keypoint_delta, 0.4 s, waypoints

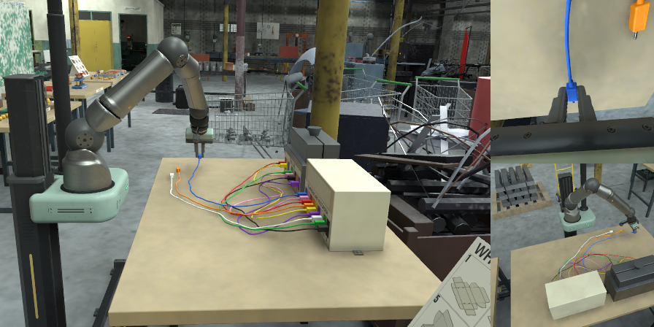R -177 477 1838, -2 92 39, -100 0 -4, 14. Base. Camera 533, 1 27 96, 100 -3 0

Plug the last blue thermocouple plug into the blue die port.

R569460451528501481560500501 B500500500
